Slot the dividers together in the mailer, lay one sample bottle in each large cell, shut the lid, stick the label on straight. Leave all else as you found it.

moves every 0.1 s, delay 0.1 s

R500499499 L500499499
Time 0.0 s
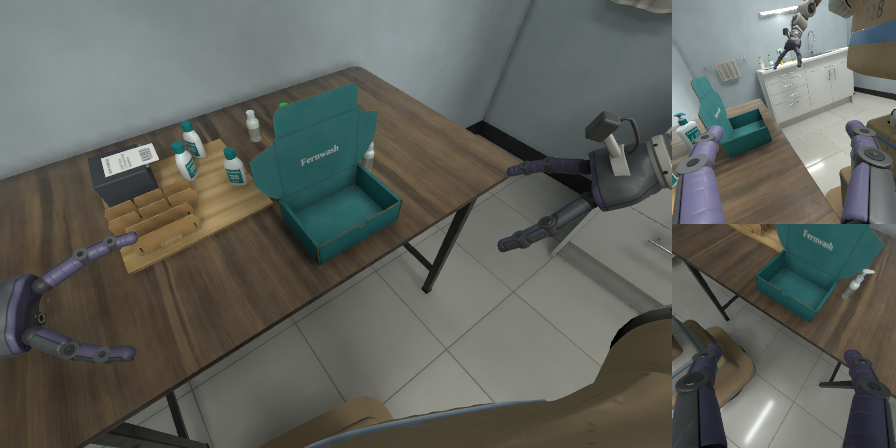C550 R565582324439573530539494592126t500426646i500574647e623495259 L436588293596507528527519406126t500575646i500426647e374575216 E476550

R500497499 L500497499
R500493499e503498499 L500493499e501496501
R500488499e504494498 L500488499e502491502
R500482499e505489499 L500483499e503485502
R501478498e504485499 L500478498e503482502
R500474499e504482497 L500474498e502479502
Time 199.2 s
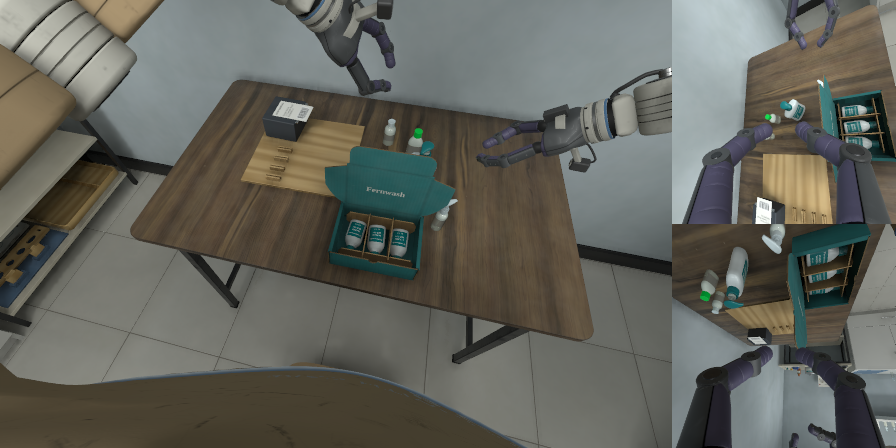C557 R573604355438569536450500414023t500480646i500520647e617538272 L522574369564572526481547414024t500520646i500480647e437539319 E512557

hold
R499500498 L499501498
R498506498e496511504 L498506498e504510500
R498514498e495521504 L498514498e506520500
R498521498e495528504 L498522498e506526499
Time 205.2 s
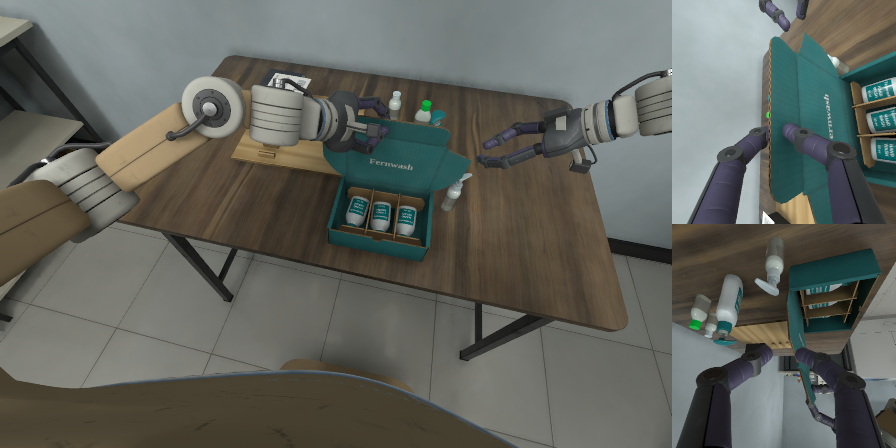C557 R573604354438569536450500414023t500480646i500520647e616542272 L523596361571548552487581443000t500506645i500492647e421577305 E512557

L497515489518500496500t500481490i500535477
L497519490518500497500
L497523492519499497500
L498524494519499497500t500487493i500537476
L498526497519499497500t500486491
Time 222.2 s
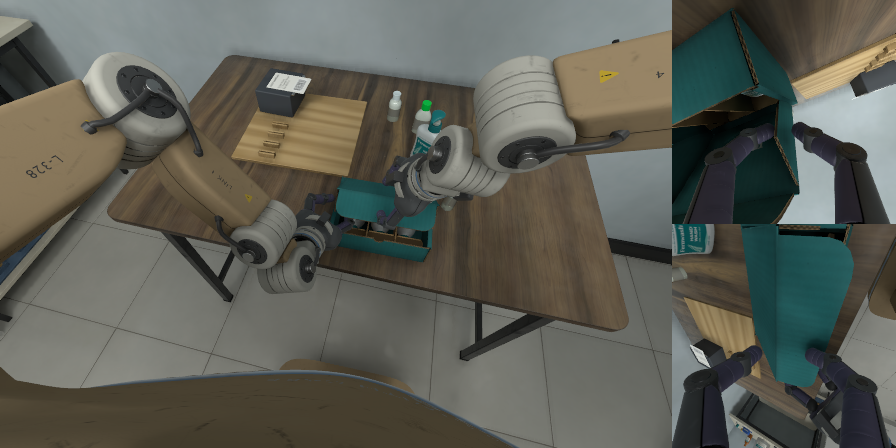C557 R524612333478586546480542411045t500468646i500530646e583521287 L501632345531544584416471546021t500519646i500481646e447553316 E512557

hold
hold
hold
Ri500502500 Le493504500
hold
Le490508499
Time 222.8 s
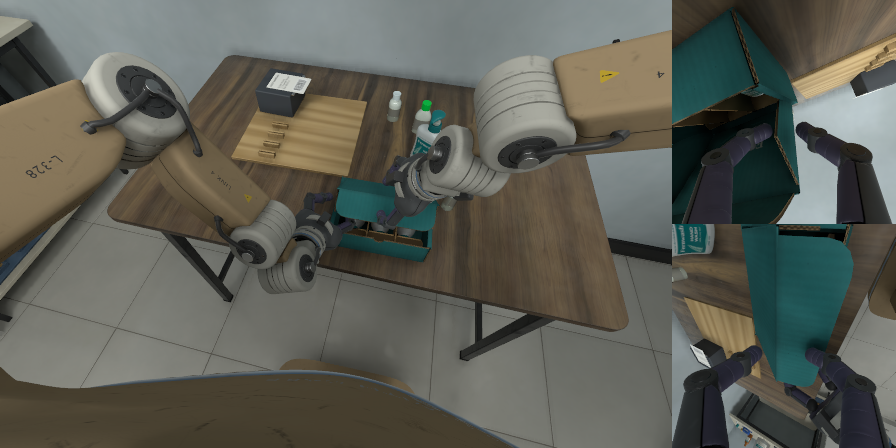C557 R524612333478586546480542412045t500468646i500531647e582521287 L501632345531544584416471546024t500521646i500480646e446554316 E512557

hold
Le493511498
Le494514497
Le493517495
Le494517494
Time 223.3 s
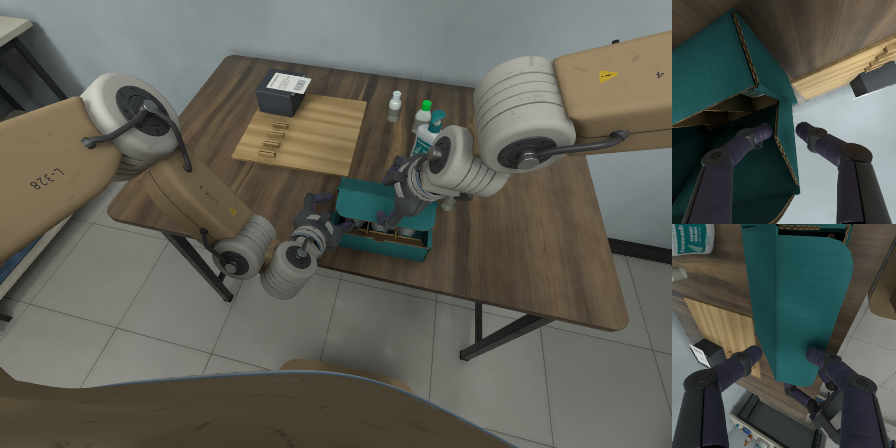C557 R524612333478586546480542412046t500468646i500531647e583521287 L501632345531544584416470546024t500521646i500480646e442559315 E512557

Ri500500499 Le492520493
Ri500499500 Le490523491
L500498499e488526489
Le486528486
Le484530483
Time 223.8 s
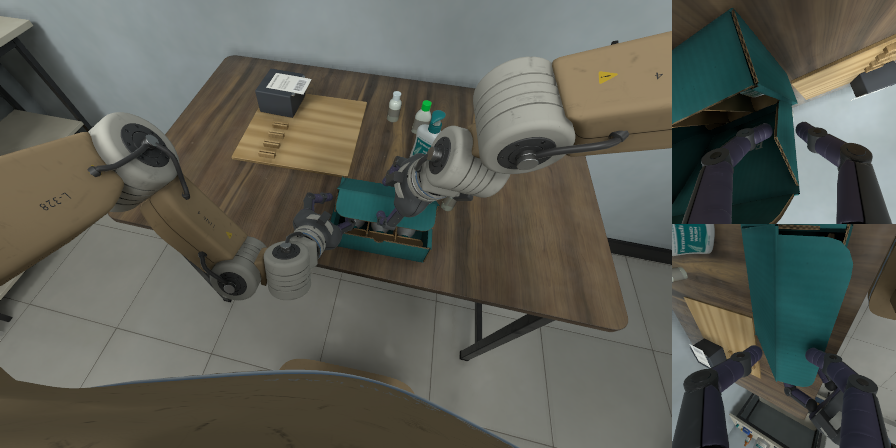C557 R524612333478586546480542412046t500468646i500531646e583521287 L501632345531544584416471546024t500521646i500480646e438569311 E512557

Le482531480
Le482533476
L499497495e487528478
Ri500501500 L498492484e496522480
L495489476e493528471
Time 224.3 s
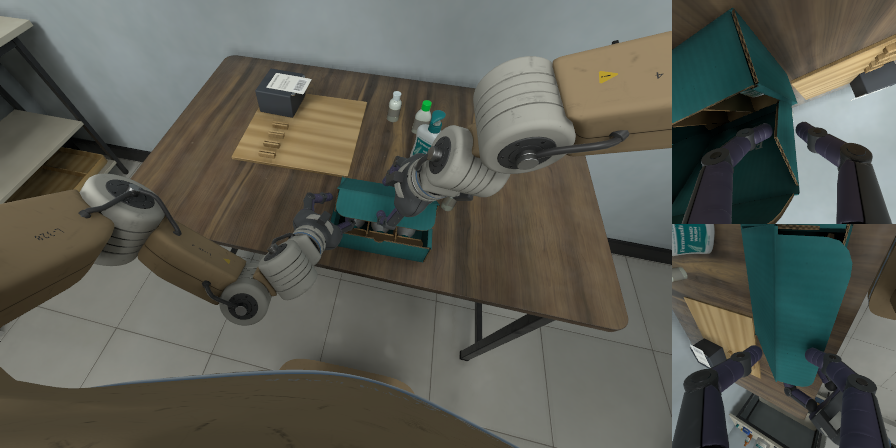C557 R524612334478586546480542411045t500468646i500530647e583521287 L501632345531544584416471546024t500521646i500480646e430584301 E512557

L489489478e484534461
L480491485501500501500e474527464
L475492492500503502500e465509479
L478493497499508502500e457492497
L489496504496513504500e455475514
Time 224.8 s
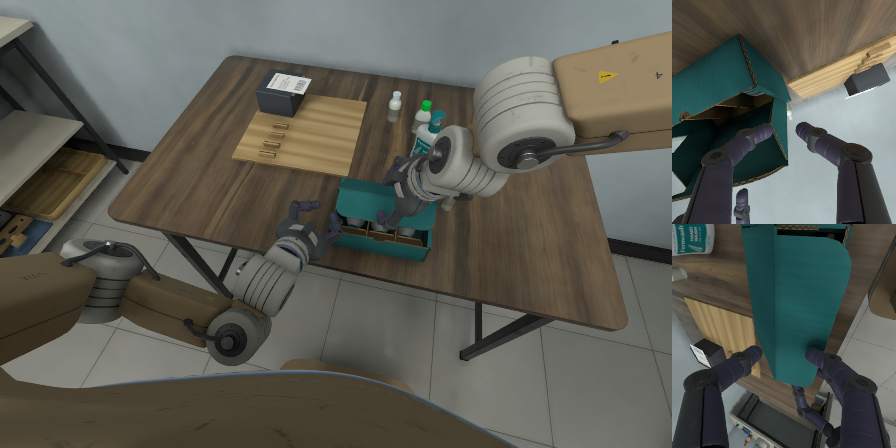C557 R524612334478586546480542412046t500468646i500531646e583521288 L494628337532545583418470548024t500521646i500480646e420596287 E512557

L498499509495516506500e456462524
L502501511493517507500e461457524
L502502509493517508500
L501502509492518508500
L502503511491520509500
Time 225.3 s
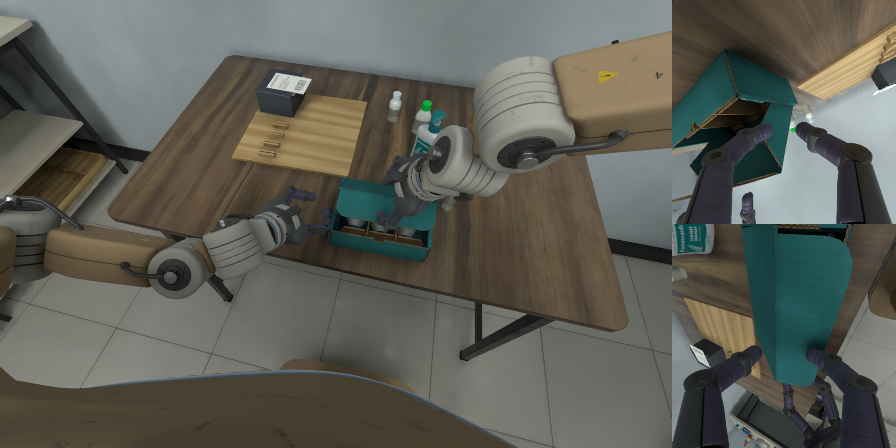C557 R524612334478586546480542411046t500468646i500531646e583521287 L492628341546555569436467569024t500521646i500480646e401580295 E512557

L502505515490523510500
L502505517489524511500
L503505516489523511500
L506505511492517508500
L510509504495510505500
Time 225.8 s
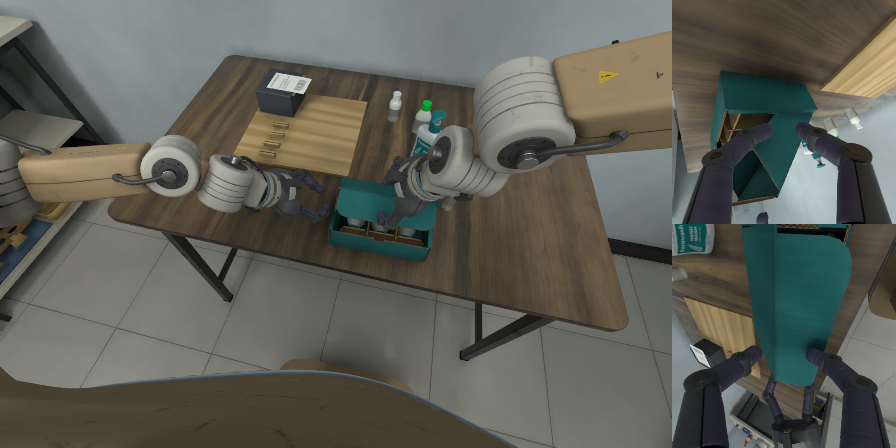C557 R524612334478586546480542412046t500468646i500531646e583521287 L494631348556573539472472592024t500521646i500480646e402566305 E512557

L510509499
Ri500500501
L502500499
hold
hold
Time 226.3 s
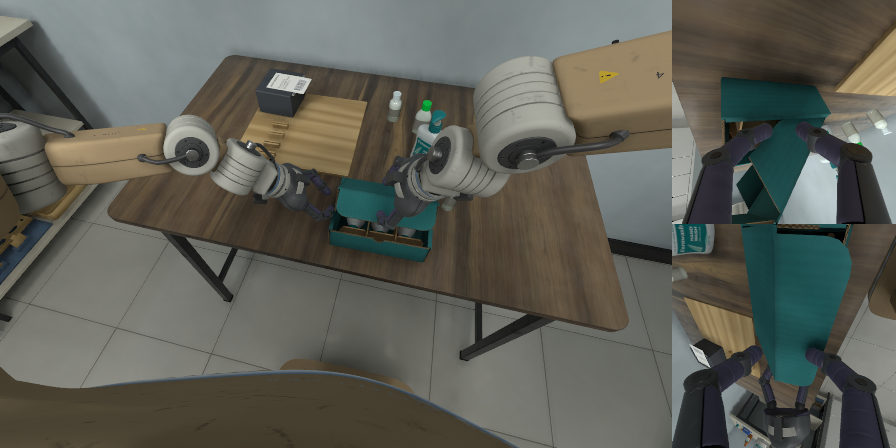C557 R524612333478586546480542412045t500468646i500531647e583521287 L497635349556577531482475595024t500521646i500480646e407565308 E512557

Ri500501500
hold
R501498499 L502498500
R501498498
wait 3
Ri500501499 L501504498
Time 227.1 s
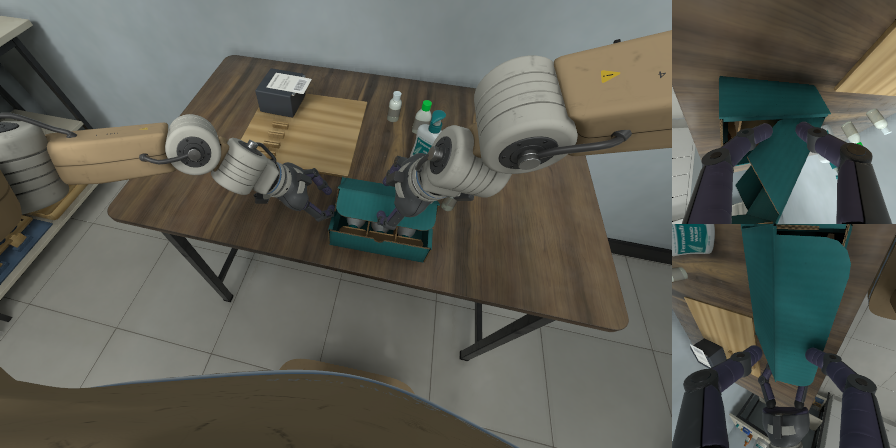C557 R524612333478586546480542412046t500468646i500531647e583521287 L497635349556577531482475595024t500521646i500480646e408565308 E512557

R501500499 L501508497
R501505500 L500509497
R502510501 L500507498
R503513503i500500501 L500504499
R503514505
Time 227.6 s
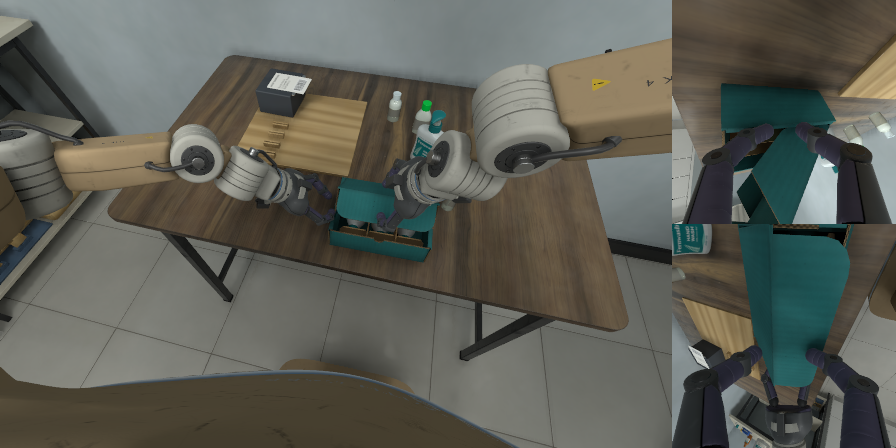C557 R524615334478586546480542411046t500468646i500531646e583523288 L497638349556577531482475595022t500521646i500482645e408567308 E512557

R503513506 L501501499500500501500
R503512507 L501500499i500496502
R503513506501500500500
R502513505 Li500495502
R502514503e495510502 Li500494502
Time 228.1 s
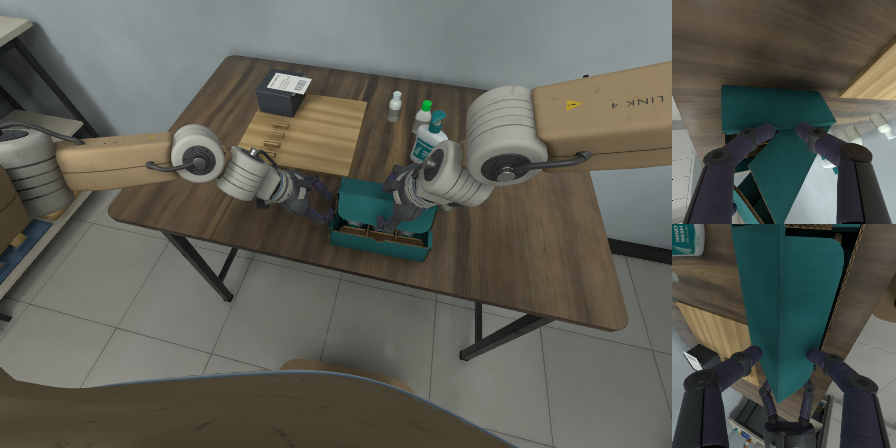C557 R525622337478586546480542411047t500468646i500532647e583529289 L497638349556577531482475595021t500521646i500483646e409567308 E512557

R500513500 Li500494502
R501508498i500498500
Li500493503
R501500499t500501500 Li500493503
Rt500506499i500491498 Li500492502
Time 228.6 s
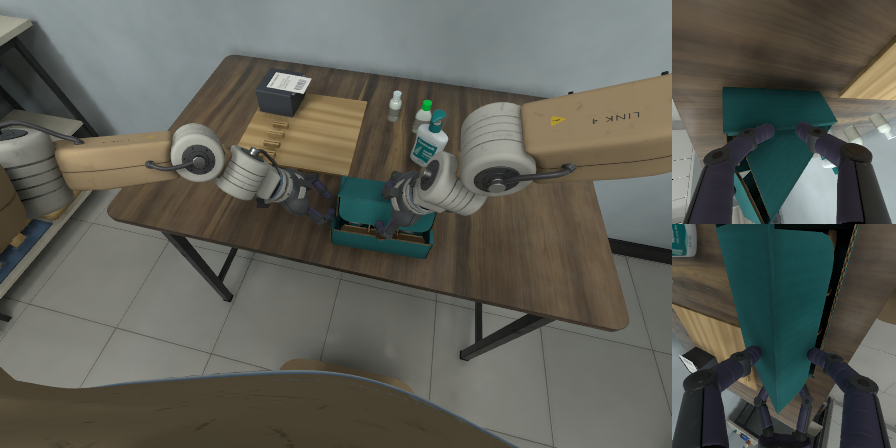C557 R525626338478586546480542412048t500468646i500533647e581531289 L497638349556577531482475595022t500521646i500482646e408567308 E512557

Li500492502
R501504500500498500500i500490498 Li500491502
R500509499500497500500
R500512498
R500513498 Li500491502
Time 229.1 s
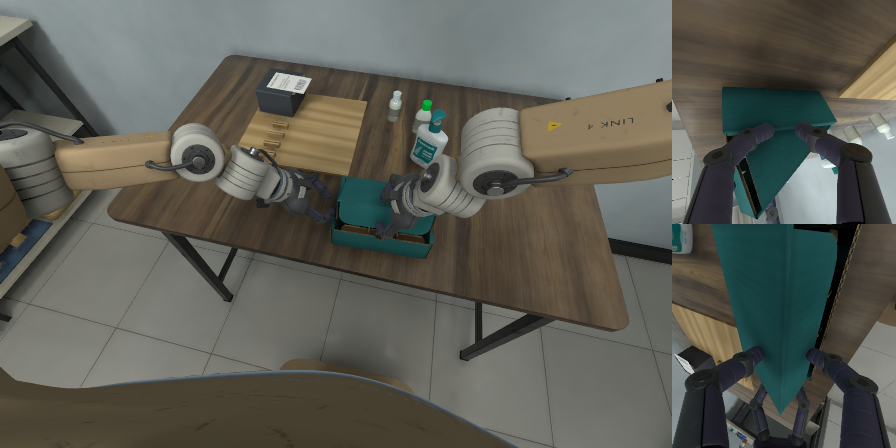C557 R525629338477586545482542411043t500472645i500531646e582533289 L497638350556577531482475595022t500521646i500482646e408567308 E512557

R500513499t500501500i500493499 Li500490502
R501513499t500499501i500495499
R500511498498499501500t500498501i500496500
R500508498495499501500i500497500
R500505498490500502500t500498501i500498500 Li500491503
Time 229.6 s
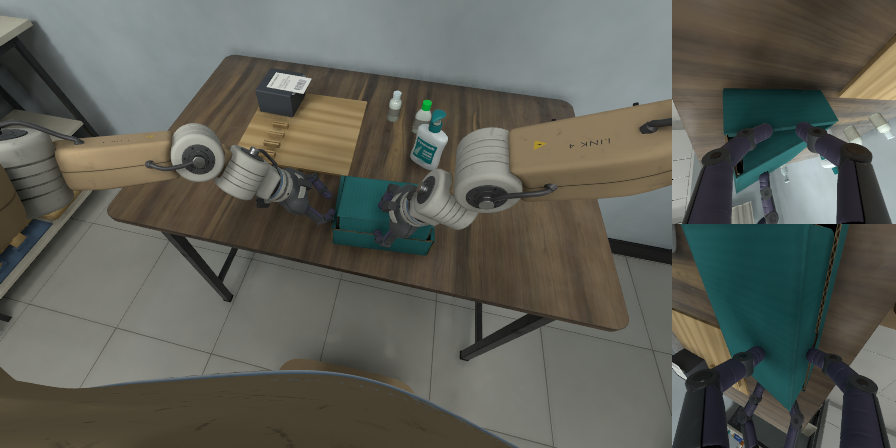C557 R525635337476587544483541410043t500472645i500531647e581538289 L497638350556577531482475595024t500521646i500480646e408567308 E512557

R500503498486500503500
R500503498483500503500i500501500
R500503499482500503500t500501500i500499500
R500504499481500503500t500499500i500500501
R501504499482500504500t500498500i500501500
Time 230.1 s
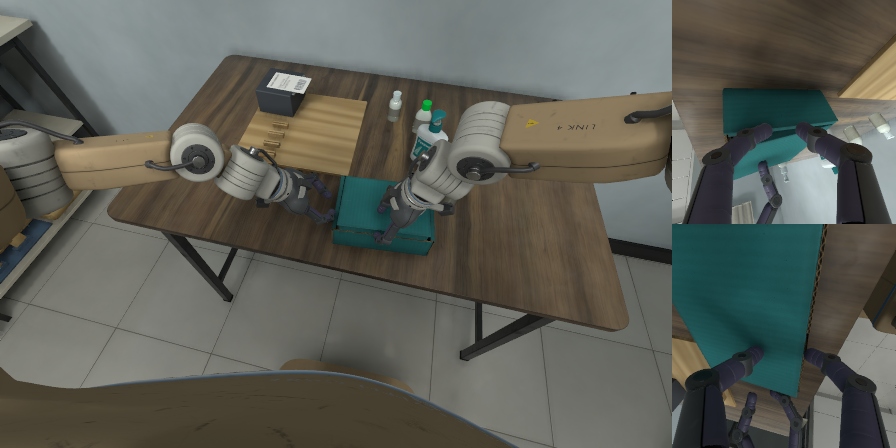C557 R525637336472594521482516403042t500470646i500529646e578539290 L497638349556577531482475595024t500521646i500480647e408567308 E512557

R501503499485500503500
R501502499488500502500
R500501498493500501500t500499501i500501500 Li500492502
hold
Rt500498501
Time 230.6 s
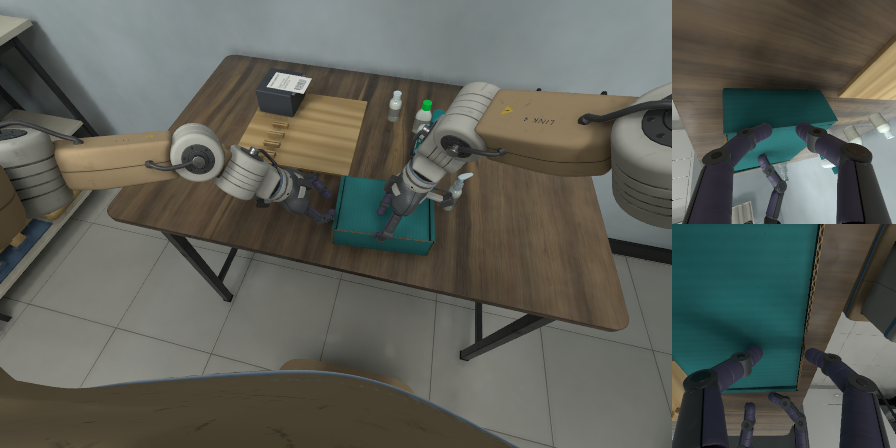C557 R525638337469595502481496402045t500469645i500530646e570543290 L497638349556577531482475595024t500521646i500480647e408567308 E512557

hold
R500501497t500498501 L501499498
R501495498 L501493498
R501487499499501501500t500504501i500494500 L501485499499501500500t500506500i500486501e500489504
R502475500499505502500t500502500i500498500 L501477498498502501500i500487500e501483507
R504468498499510503500t500508498i500490498 L502473494497504502500i500498499
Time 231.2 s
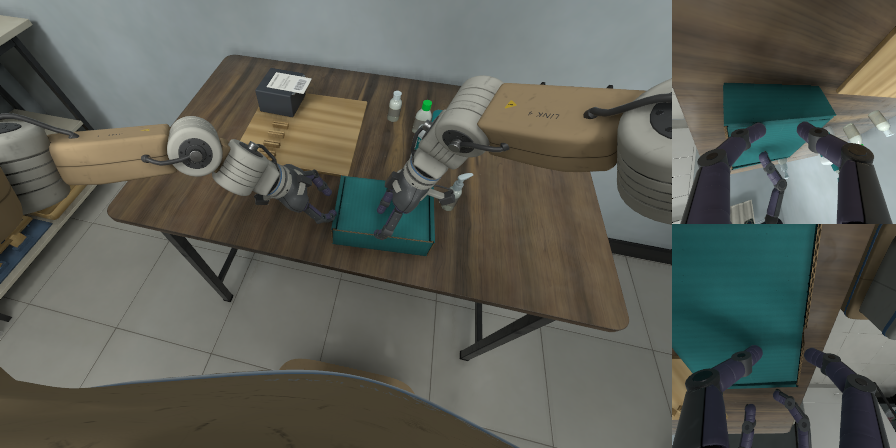C557 R525635337468595502480496402041t500470647i500528646e570543290 L497635349556577530483476596037t500524646i500470648e408566308 E512557

R506473497498518506500t500506499i500496500 L504474485494507504500i500505499
R507482497498525509500t500505500i500496500 L505478477492509506500
R508489498497527511500t500503501i500497501 L509484467488513507500
R509491498497527511500t500501500i500497500e535506491 L510489460486515508500i500502499
R510491498497527512500t500508497i500488496 L509492462488513508500
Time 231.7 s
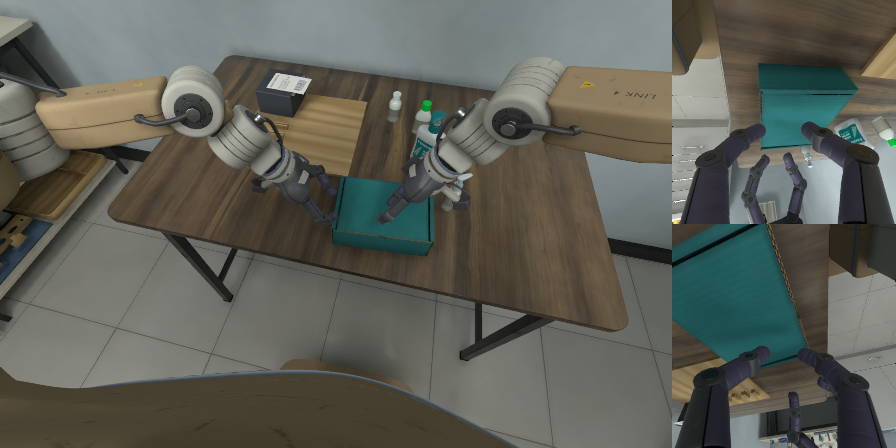C557 R527625337459590513446487417028t500477646i500522646e586538288 L499625338552585509500489599037t500527646i500473647e411556313 E512557

R511491498497527513500t500503499i500496499 L507494469491509506500
R514491498497527513500t500508498i500490497 L504497481495505503500
R517491498497526513500t500500501i500500501 L502498493498502501500
R519491499497526513500t500497502i500505503 L500499498
R522491499497527513500i500507503
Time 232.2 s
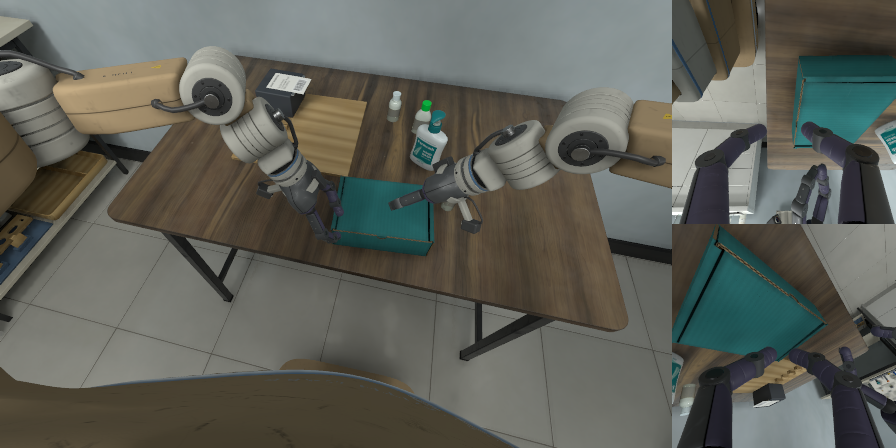C557 R534621337450581531418468452013t500484645i500513644e605544280 L501623327546588495511500599036t500527646i500474646e418553316 E512557

R524492499497527513500
R527492500498527513500
R528492501498527513500
R530492501497527513500i500501500e521508477
R530493501497527513500e518505479
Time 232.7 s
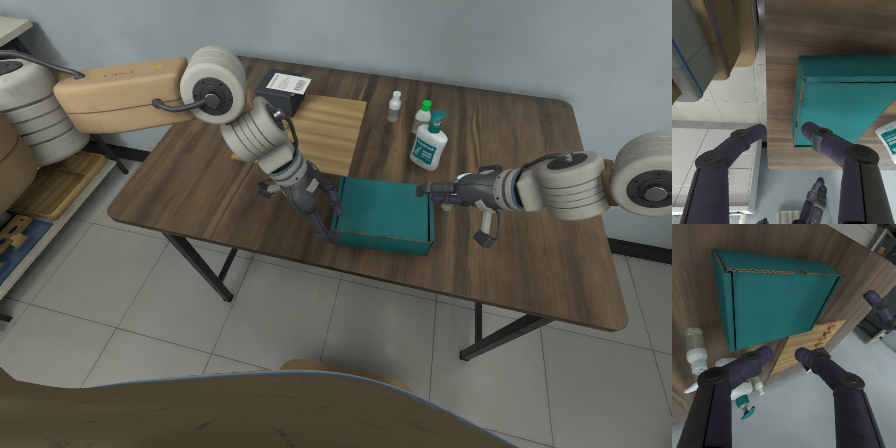C557 R548617338453571552415447496023t500480646i500519647e620550268 L501623327546588495511500599036t500527646i500474646e418553316 E512557

R530494502498527512500
R531494502498527512500
R532494502498526512500
R533493503499527513500
R532493503499527513500
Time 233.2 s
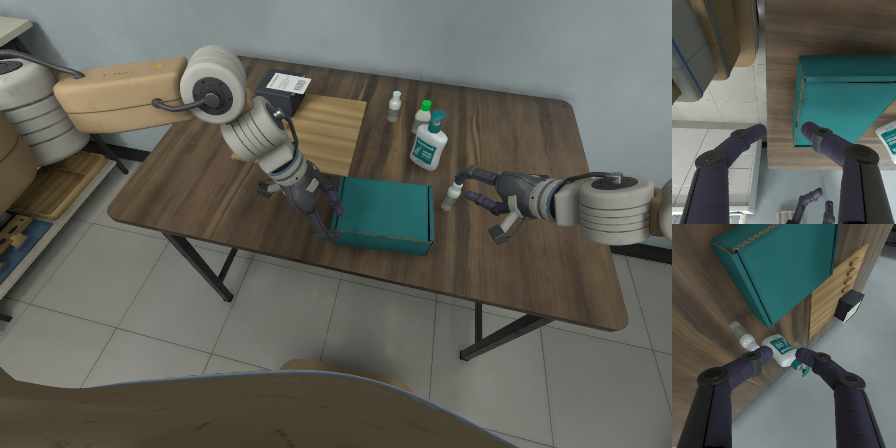C557 R565614340467565568437431535023t500480646i500520647e628553256 L501623328546588495511500599036t500527646i500474646e418553316 E512557

R533493502500527513500
R533493501500526513500e507501487
R534493500501526513500e506500488
R532493500502526513500
R528495499502522511500
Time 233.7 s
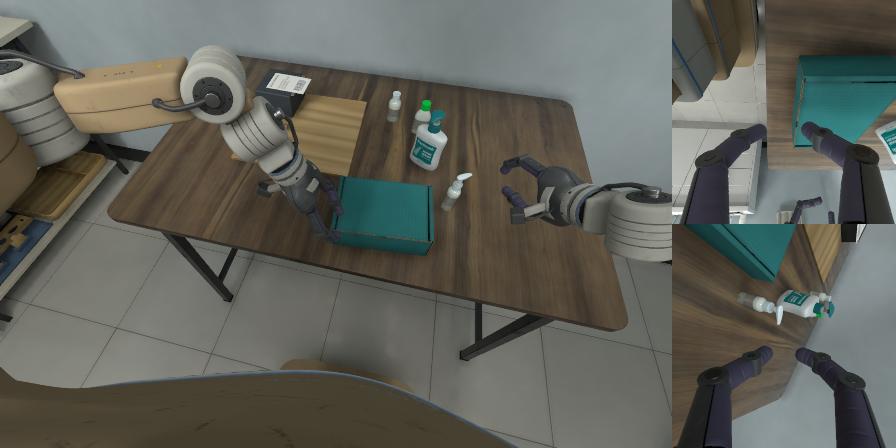C557 R583611341488559580478420556023t500480646i500520647e633554248 L501623328546588495511500599036t500527646i500474646e418553316 E512557

R522495499502517509500
R512496499501509505500
hold
R499499499500501500500
hold
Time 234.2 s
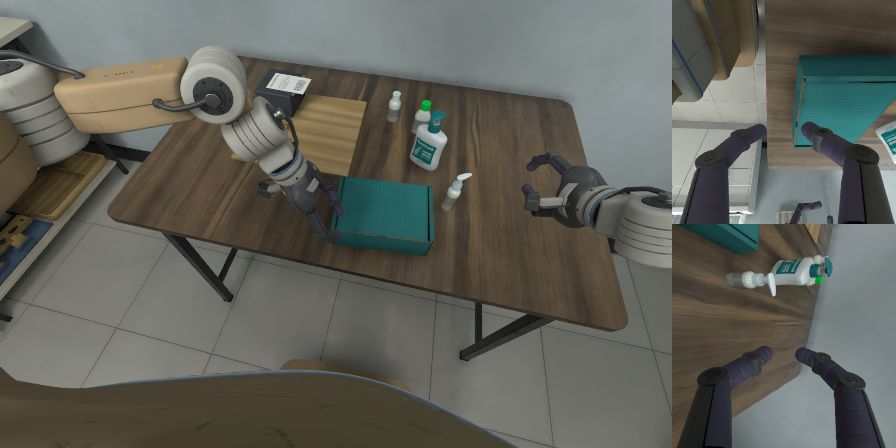C557 R591609342498557582499418557023t500480646i500520647e634555244 L501623328546588495511500599036t500527646i500474646e418553316 E512557

hold
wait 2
R498498499 L498499499
R497498499
hold
hold
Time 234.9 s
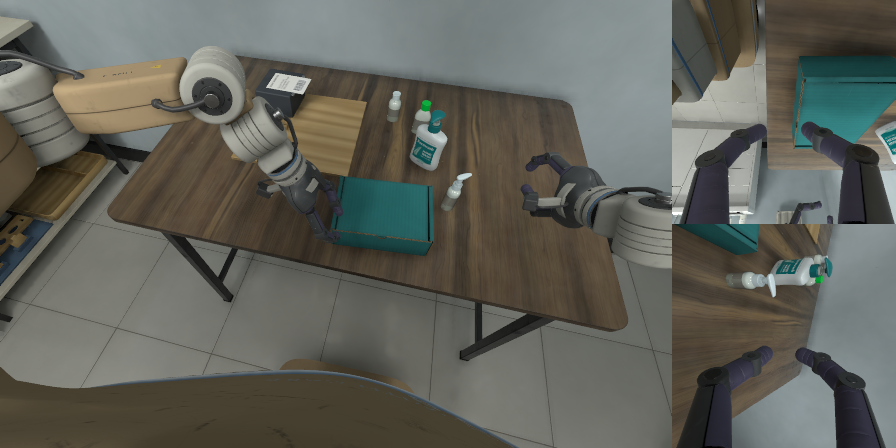C557 R591609341498557582499418557023t500480646i500520647e634555245 L501623328546588495511500599036t500527646i500474646e418553316 E512557

hold
B502501503
B507505510
B514511520
B521516531
B528521541
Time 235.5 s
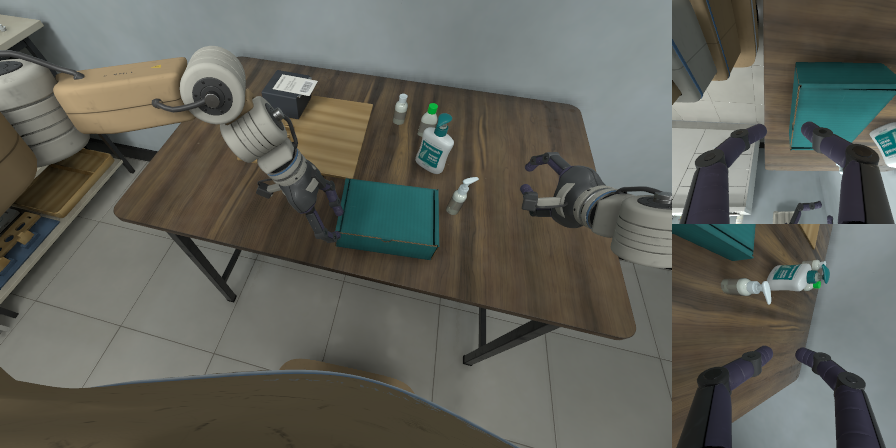C557 R590610342498557582499418557023t500480646i500520647e633555246 L501623328546589495511500599036t500527646i500474646e417553317 E511557

B534526549
B538531556
B540532558
B542533561
B542534562
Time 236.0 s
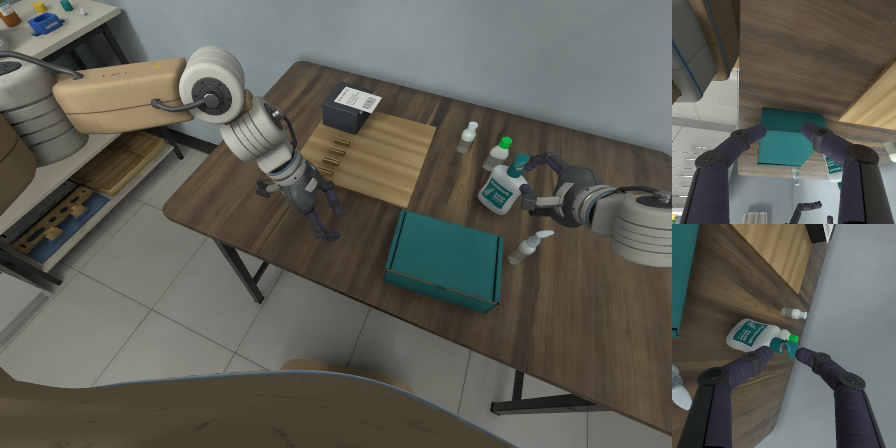C557 R590610342498557582499418557023t500480646i500520647e633555245 L501623328546588495511500599036t500527646i500474646e417553316 E512557

B540533559
B538531556
B533526549
B529522543
B522516532
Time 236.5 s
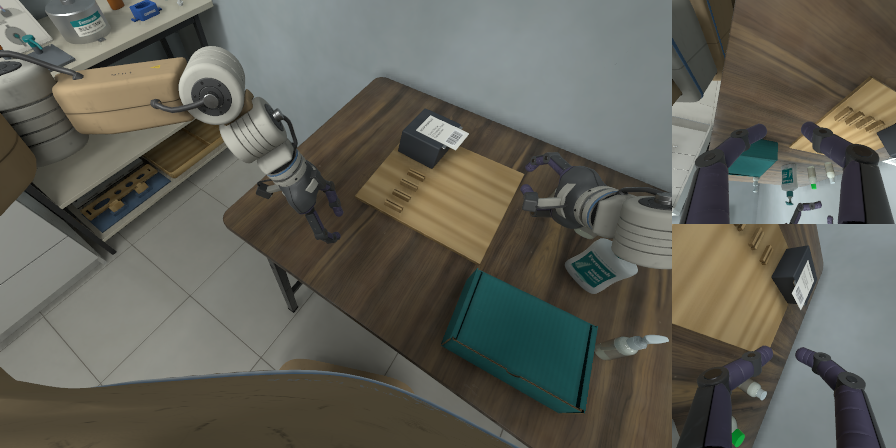C558 R591609341498557582499418557023t500480646i500520647e634555244 L501623327547588495511500599036t500527646i500474646e418553315 E512557

B515512522
B507506510
hold
hold
hold
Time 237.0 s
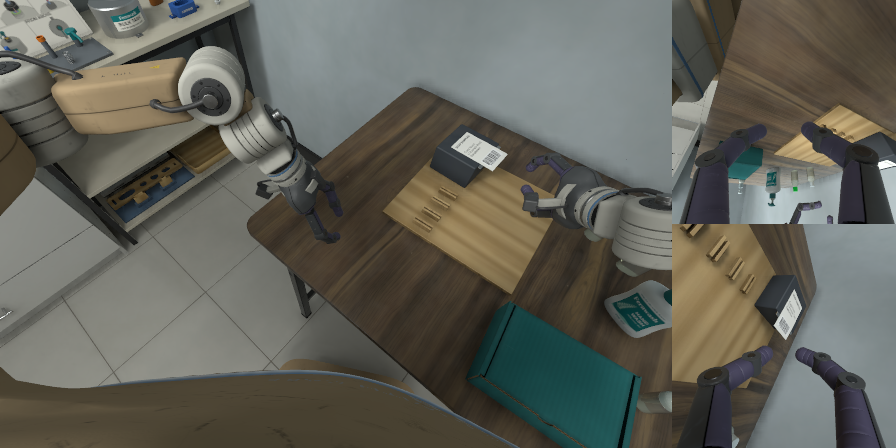C557 R591609341499557582499418557023t500480646i500520647e635555244 L501623327547588495511500599036t500527646i500474646e418553315 E512557

hold
hold
hold
hold
E499500
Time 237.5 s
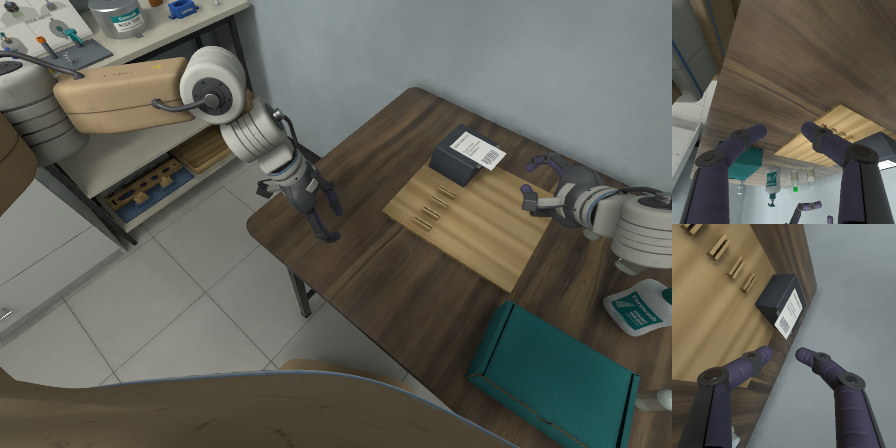C557 R591610341498557582499418557023t500480646i500520647e634555245 L501623328546588495511500599036t500527646i500474646e418553316 E512557

E486500
E459500
E428500
E409500
E411500
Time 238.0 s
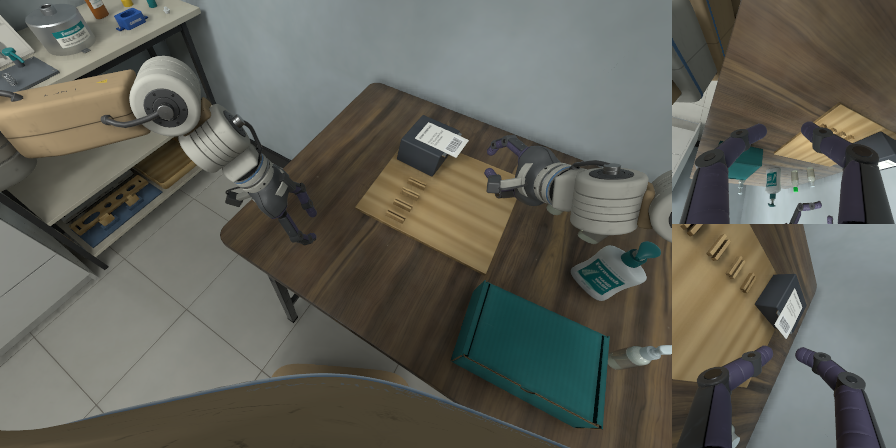C557 R570609356484557581489418556023t500480646i500520647e629555268 L484623326547588503494500600036t500527646i500474646e404553300 E501557

E437500
hold
hold
hold
hold
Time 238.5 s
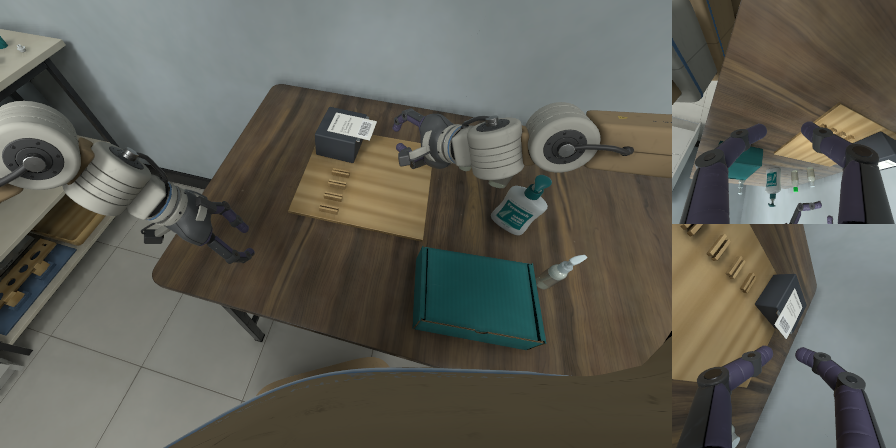C557 R534609370463557573475418551023t500480646i500520647e615555301 L459623318544588515467500595036t500527646i500474646e389553272 E486557

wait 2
R498506508
R496516518
R495528525
R495537529
R494542530
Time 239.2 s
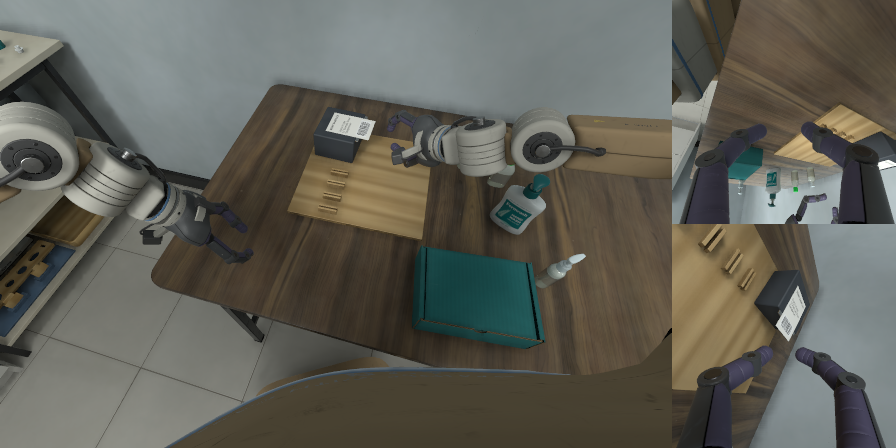C557 R533616376463557573474418551023t500480646i500520647e610559303 L459623318544588515467500594036t500527646i500474646e389553271 E486557

R493540529
R492532525e467516510
R492522520
R494510512
hold
